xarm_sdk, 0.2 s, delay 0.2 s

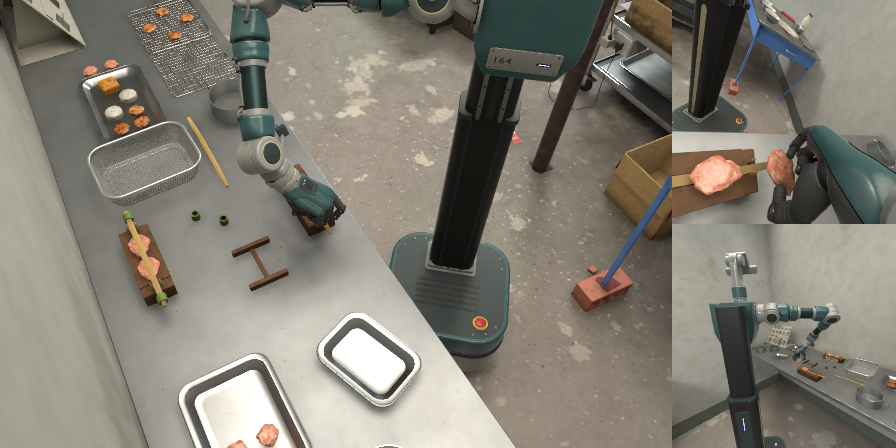R 305 -347 82, 0 0 -100, -4 100 0, 23, tips 16 21 107, 17 72 107, 6 44 66, -10 42 59, -21 41 53. Base. Camera 1094 -134 1134, -59 -13 -80, -21 98 -1
arm.set_servo_cartesian([304.6, -347.2, 82.4, 179.9, 0.1, -177.6])
arm.set_gripper_position(201)
arm.move_thumb(16.1, 20.8, 106.6)
arm.move_index(16.9, 72.5, 107.0)
arm.move_middle(6.4, 44.5, 66.2)
arm.move_ring(-10.3, 41.8, 59.0)
arm.move_little(-21.4, 41.1, 53.4)
base.move(0.0, 0.0, 0.0)

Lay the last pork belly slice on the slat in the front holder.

arm.set_servo_cartesian([272.9, -367.3, 85.4, 180.1, -0.2, -159.6])
arm.set_gripper_position(70)
arm.move_thumb(16.3, 24.0, 105.6)
arm.move_index(17.0, 69.4, 106.3)
arm.move_middle(6.5, 44.5, 66.1)
arm.move_ring(-10.5, 42.0, 58.7)
arm.move_little(-21.2, 40.7, 53.8)
